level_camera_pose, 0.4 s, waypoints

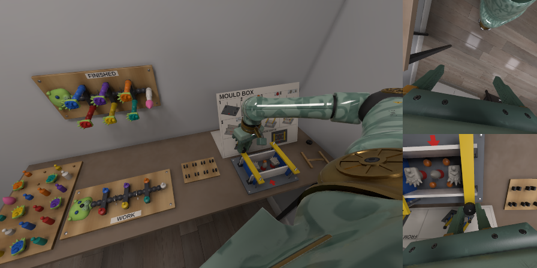R 180 492 415, 0 100 0, -90 0 -44, 25. L -463 452 -185, 0 100 2, 47 2 -88, 110. Base. Head -36 44. Camera 582, 0 70 72, 100 0 0
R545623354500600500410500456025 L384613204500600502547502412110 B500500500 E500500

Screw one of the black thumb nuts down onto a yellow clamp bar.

R545623354500600500413500549000
